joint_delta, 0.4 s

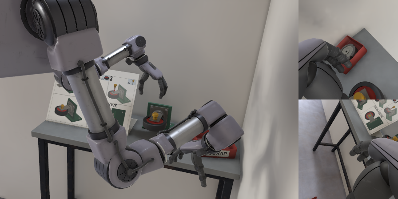R joints 11 12 97 52 -104 -78, 434 -237 152, 0 1 -100, -2 100 1, 96, tips 15 -25 117, 27 117 117, 5 118 118, -17 119 114, -42 113 96. L joints 29 1 87 28 -89 -43, 594 199 237, 0 0 -100, -66 75 0, 73, tips 15 -3 124, 24 -91 125, 5 -91 126, -15 -91 122, -37 -90 109. Torso joints 635. Base. Camera -203 -837 744, 56 74 -38, 81 -57 9

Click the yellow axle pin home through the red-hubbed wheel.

done
